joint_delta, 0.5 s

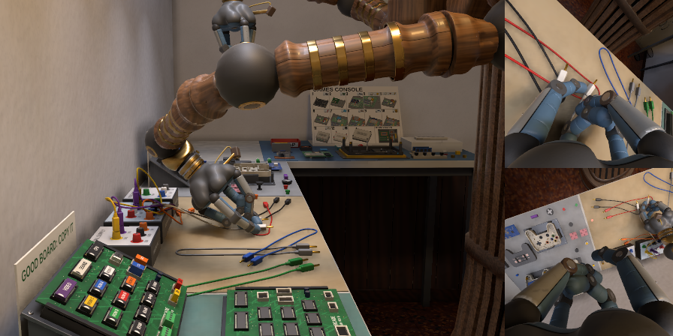R joints 87 108 -75 107 120 -99 0, 519 -497 367, -7 13 -99, 90 43 0, 0, tips 0 20 149, 20 0 179, 0 -24 107, -19 0 179. L joints 1 83 -110 69 130 -96 53, 496 -103 16, -73 14 -67, -66 13 74, 0, tips 0 -20 149, 19 0 179, 0 24 108, -20 0 179. Torso joints 300. Base. Camera 581 1174 383, -6 -98 -18, -100 6 0

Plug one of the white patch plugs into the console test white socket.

Rt500506495i500500500m500499506r500500500 L492499498493496489491500t500494493i501500501m500502505r498498502 B500500500
